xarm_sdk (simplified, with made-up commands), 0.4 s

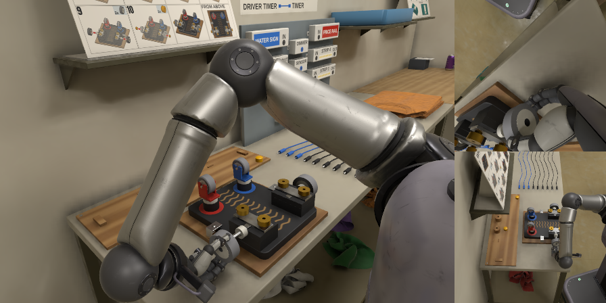R 356 -109 46, -30 -95 0, 25 -8 -97, 47, tips 13 9 104, 20 68 105, 5 69 105, -9 36 46. Base. Camera 154 268 426, 40 -82 -40, -91 -42 -5
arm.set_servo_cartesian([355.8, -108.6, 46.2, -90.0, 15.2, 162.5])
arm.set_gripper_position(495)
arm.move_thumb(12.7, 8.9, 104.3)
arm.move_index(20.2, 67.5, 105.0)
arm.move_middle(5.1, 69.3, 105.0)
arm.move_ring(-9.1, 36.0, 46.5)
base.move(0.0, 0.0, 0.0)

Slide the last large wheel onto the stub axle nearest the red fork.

arm.set_servo_cartesian([354.7, -111.1, 50.0, -90.1, 15.1, 162.4])
arm.set_gripper_position(338)
arm.move_thumb(14.6, 34.9, 99.5)
arm.move_index(18.9, 56.8, 103.5)
arm.move_middle(5.2, 56.1, 102.4)
arm.move_ring(-9.1, 36.0, 46.4)
base.move(0.1, 0.0, 0.0)
